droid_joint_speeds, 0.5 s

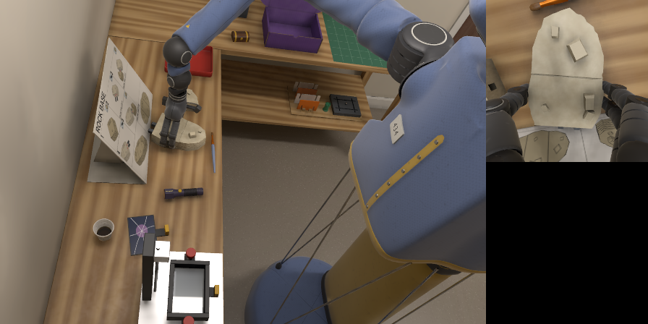R joints 82 61 -111 102 -63 -11 57, 654 -467 38, 0 -1 -100, 30 95 0, 120, tips 0 -75 177, 15 66 178, -15 69 178. Torso joints 850. Base. Camera 722 578 1290, -20 -58 -79, -98 9 18

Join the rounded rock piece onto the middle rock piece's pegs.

[0.01, 0.05, 0.04, 0.12, -0.06, -0.03, 0.73, 0.31, 0.000, 0.000, 0.000, 0.000, 0.000, 0.000, 0.000, 0.000, 0.000, -0.001, 0.000, 0.000, 0.000]
